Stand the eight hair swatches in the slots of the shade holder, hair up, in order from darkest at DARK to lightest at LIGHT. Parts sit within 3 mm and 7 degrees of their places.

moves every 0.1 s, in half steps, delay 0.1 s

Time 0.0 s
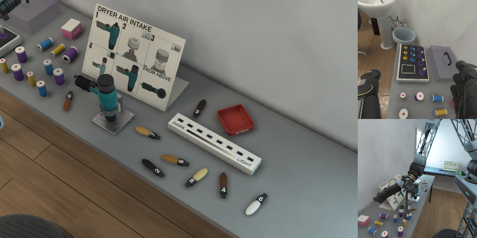C550 R318785622447559561564480574152t500408676i530590678m500590678r470590678e356637537

hold
B501500497
B502500490
B505500480
R503500500 B508500470
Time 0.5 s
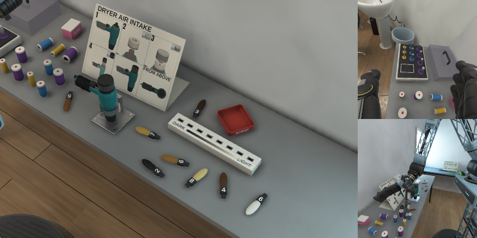C550 R323785623449559563566480572152t500408676i530590678m500590678r470590678e358637537

B510500460
R504500501 B512499451
B514499443
B517499436
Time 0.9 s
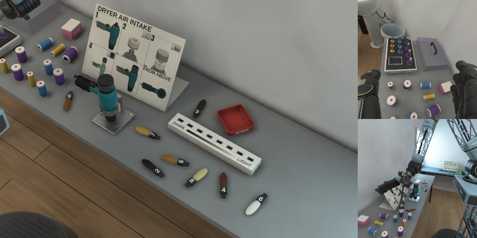C550 R344785626456559568574480565152t500408676i530590678m500590678r470590678e367637536

B518499430
R503500500 B519499425
B520499421
B521498419
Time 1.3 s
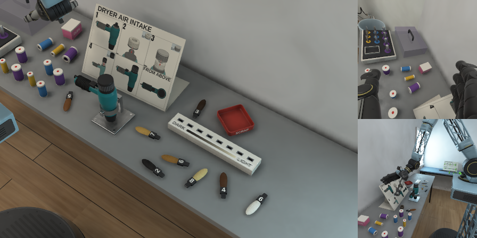C550 R382785625470559575585480549152t500408676i530590678m500590678r470590678e386637532

B521498418
B521498419
B520498421
B519499424
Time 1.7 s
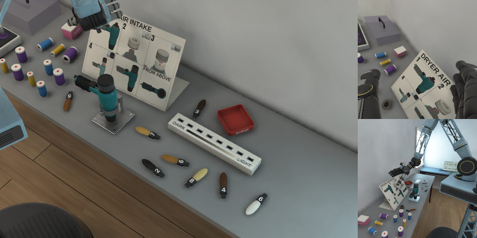C550 R429785612491559580595480526152t500408676i530590678m500590678r470590678e411637520

B518499429
B517499434
B516499440
R497500500 B514499448
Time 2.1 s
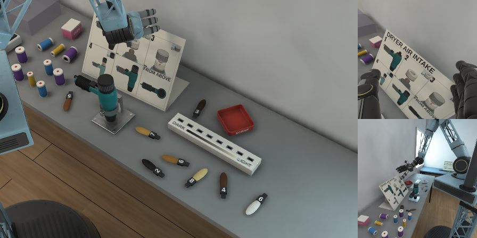C550 R457785598504559581598480509152t500408676i530590678m500590678r470590678e423637512

B511499457
B508499467
B506500477
R499500502 B503500487
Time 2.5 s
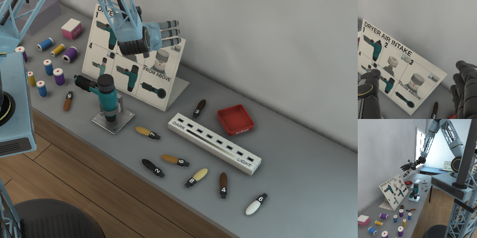C550 R475785585514559580598480497152t500408676i530590678m500590678r470590678e433637502

R498500503
hold
hold
hold
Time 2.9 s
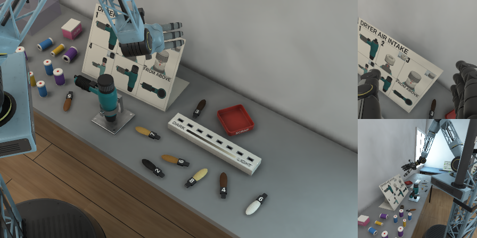C550 R476785584515559579598480497152t500408676i530590678m500590678r470590678e433637501

hold
Ri500506497r500506497
Ri500517492r500517492
Ri500522488r500522488
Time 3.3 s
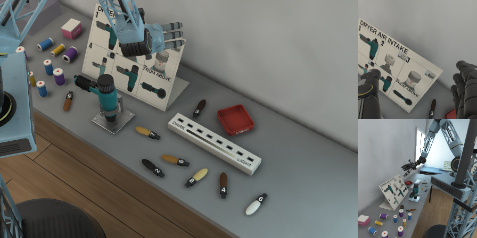C550 R476785584515559579598480497152t500408676i530593677m500590678r470593677e433637502

Ri500523487r500523487
Ri500518488r500518488
Ri500514489r500514489
hold
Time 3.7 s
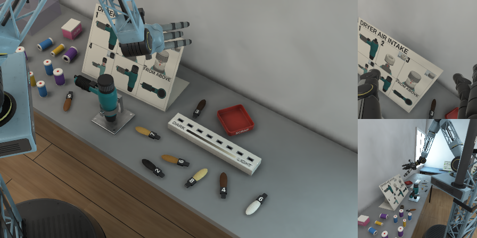C550 R476785584515559579598480497152t500407676i530621660m500590678r470621660e433637502

hold
R507496490499496494500t500502500m500499500
R517492476498490486500t500505500m500495500
R533494450496482475500t500508500m500492500
R547500431491474464500t500510500m500490500
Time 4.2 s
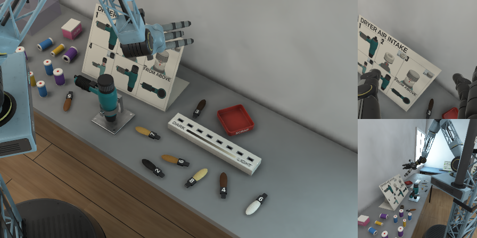C550 R478785582515559579597476500152t500409676i530621661m500588678r470621661e433637501

R559514414482466460500t500511500m500490500
R564524411469462461500t500509500m500489500
R563532415457462464500t500507499m500489499
R563536422449462468500t500506499m500490499
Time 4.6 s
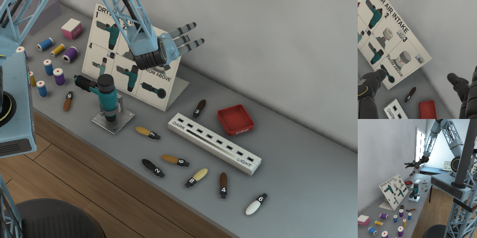C550 R488787566514564575585453525131t500421677i530621661m500575679r470621661e435637496

R562540427448462473500t500506499m500490499
R561542428447460477500t500507500m500490500
R563546429448458480500t500508500m500489500
R566550429450454481500t500509500m500488500e519532566
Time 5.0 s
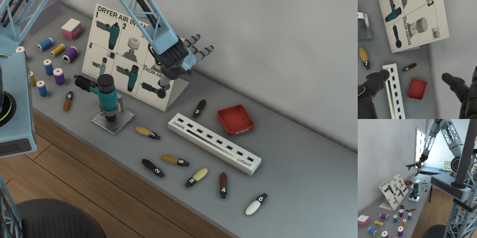C550 R501795550510584554562453562111t500428676i530621661m500563678r470621661e435638500

R568554426456450483500t500509500m500488500e532542562
R569558424462448485500t500509500m500488500e541548549
R570558420467448484500t500509500m500488500e547550527
R568558418471446482500t500509500m500488500e551550507
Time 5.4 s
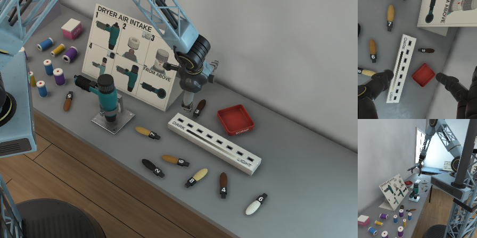C550 R515806535507595530530470590089t500437676i530621661m500549678r470621661e442646510

R569556417475444480500t500509500m500488500e552548486
R568556416479444478500t500509500m500488500e554546470
R566554415480446476500t500510500m500489500
R565552416479446475500t500511500m500496500
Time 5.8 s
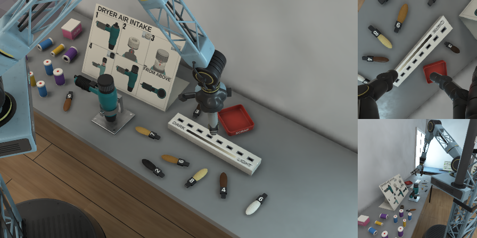C550 R529817517511598516489485598065t500447676i530621661m500535678r470621661e453656507

R565548416473444473500t500512500m500496500
R563548415470446473500t500512500
R561546418470450476500t500512500
R556546425474456481500t500502500m500498500
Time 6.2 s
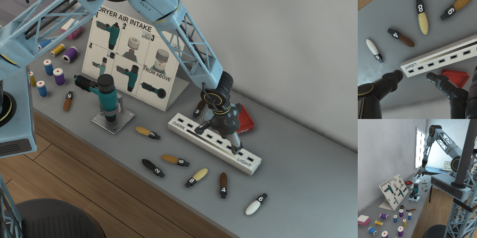C550 R544829498524597504447510584045t500460676i530621661m500529678r470621661e464667497

R542540444481468489500t500509498i500502498m500484496r500502498
R527530465489480495500t500502500i500504496m500500501r500504496
R515516486495490497500t500505500m500503501
Rt500503501i500503497m500508502r500503497
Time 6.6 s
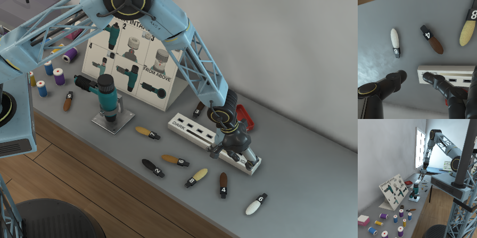C550 R552836488530595499432522570030t500467675i530620661m500520676r470620661e468672493

Rt500503500i500503497r500503497
hold
Ri500503497r500503497
R500496497i500503497r500506494
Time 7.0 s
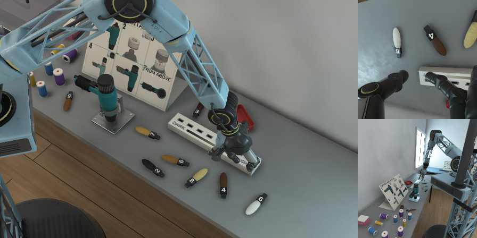C550 R552836487531595499431523569035t500469676i530618663m500528678r470618663e469673492

R504488491i500503497
R515488476500502503500i500504497e502500494
R533506457502502511500e518528486
R545530444502500521500e536560477
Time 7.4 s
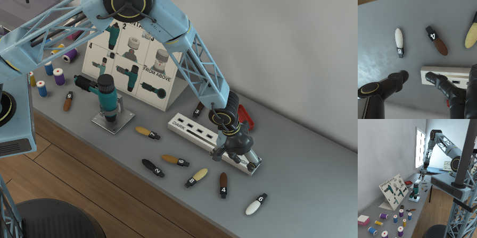C550 R554835485531595498432523569035t500469676i530616664m500528678r470619662e469673491

R553550440503500530500i500505496e550592474
R552558444503500534500i500505496
R548564451502500531500i500504496
R539560459501500526500
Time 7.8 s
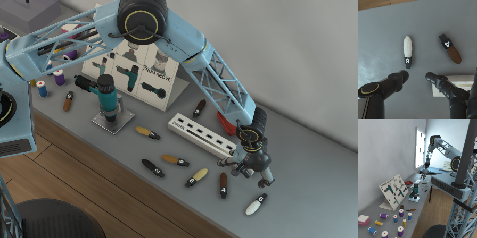C550 R563843474512599500429508570035t500469676i530622659m500528678r470619662e478689487

R524548470501500516500i500503497
R512532487i500503497
R504514498500500500500
hold
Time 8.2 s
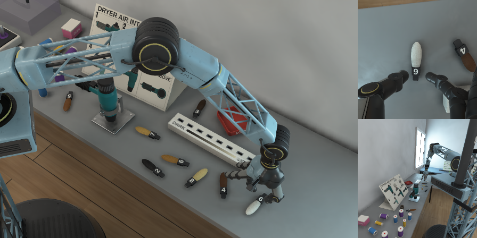C550 R568853467499600501428498570035t500469676i530621660m500528678r470619662e484707482

hold
R498500499i500503497
hold
hold
R500502500t500501500i500503497
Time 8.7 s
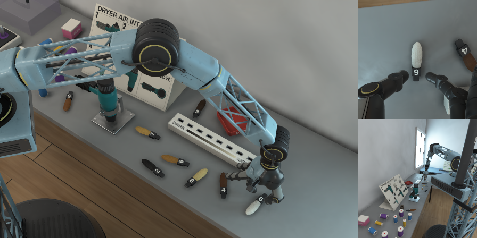C550 R568854467499600501428499570035t500469676i530620662m500528678r470619662e484708482

R500506500
R500510500500498500500i500503497
R501512498i500506494
R501512498498498499500
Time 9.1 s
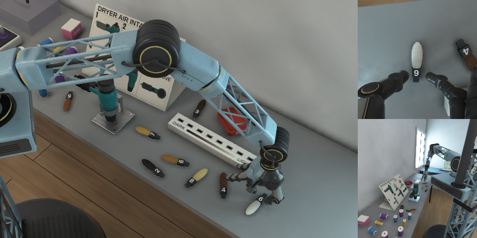C550 R569855467499600501428499569034t500470676i530618663m500528678r470619662e484709482

R501512498i500507494m500499500
R500512500500498500500t500502500i500506495m500497499r500505495
R500512500t500500501i500505495m500499500r500506495
R500512500t500500501r500505496
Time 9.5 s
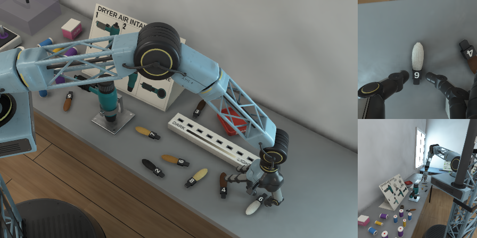C550 R569858467499600501427499568032t500471676i530623659m500527678r470619662e485711482

R499510502t500501500m500499500r500505495
R500510500t500504499i500502498m500496499r500502498
R500508500t500502499i500503497m500499500r500502498
R498508499t500501500i500503497
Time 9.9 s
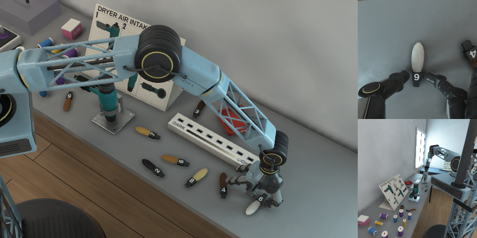C550 R569860467499600501427499568029t500472676i530619662m500525678r470623658e485712481

R499506502i500503497
R500506500i500506495
R500500500
hold
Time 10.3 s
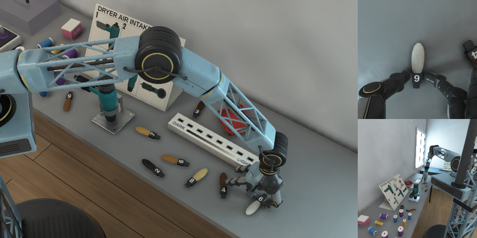C550 R569861467499600501427499568029t500473676i530620662m500525678r470625657e486713481

Rt500499500
Rt500499500
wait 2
Rt500499500
R500502500t500501500m500499500
Rt500504500m500496500
hold
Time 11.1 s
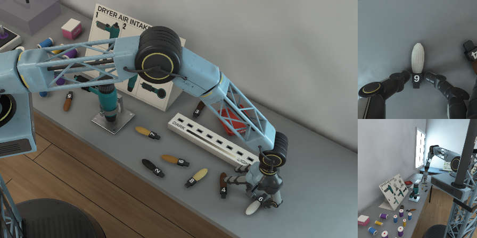C550 R569861467499600501427499568029t500473676i530624657m500525678r470625657e486713481

R500502500t500504500m500495500
Rt500504500m500495500
Rt500501500m500499500
Rt500503499i500498502m500495498r500496503
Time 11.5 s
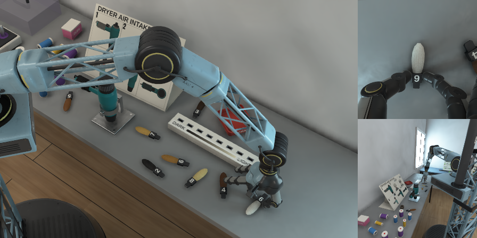C550 R569861467499600501427499568021t500476676i530624657m500521678r470625657e486713481

Rt500504498i500494505m500494497r500493506
Rt500505498i500491508m500493497r500493506
Ri500491507m500494498r500492506
Rt500505499i500492506r500492506
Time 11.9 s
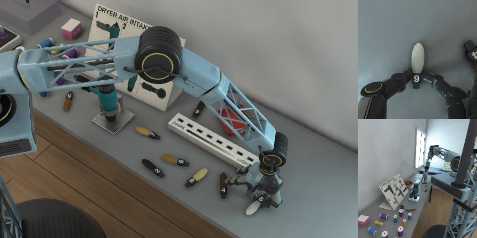C550 R569861467499600501427499568020t500476675i530618663m500519677r470618662e486713481

Ri500493505r500492506
Ri500493505r500492505
Ri500494504r500492505
R500500500
